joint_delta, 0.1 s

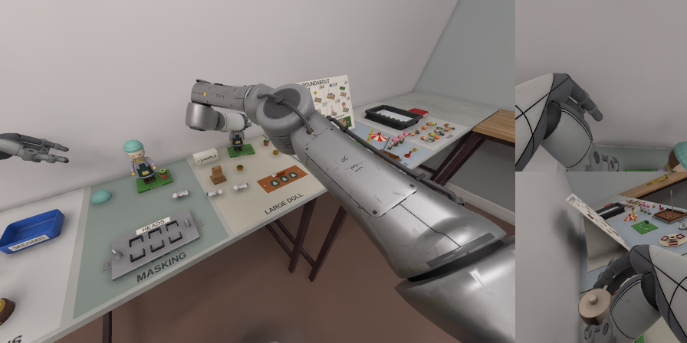R joints 105 8 -103 32 -119 82 -20, 872 -11 143, 81 -2 -58, -2 -100 0, 46, tips 13 19 133, 26 81 135, 6 81 135, -11 47 60. L joints 62 108 -72 115 78 -16 93, 638 492 186, 42 -66 -62, -83 -56 3, 36, tips 13 -15 134, 16 -87 136, 7 -47 80, -10 -44 71. Torso joints 553. Base. Camera 140 -8 464, 77 -10 -62, -13 -99 0

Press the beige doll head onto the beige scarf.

R500500500500500500500512t499493500i500508500m500509500r500499504 L492477494448774497170511t499507500i500493500r500501499 B500500500
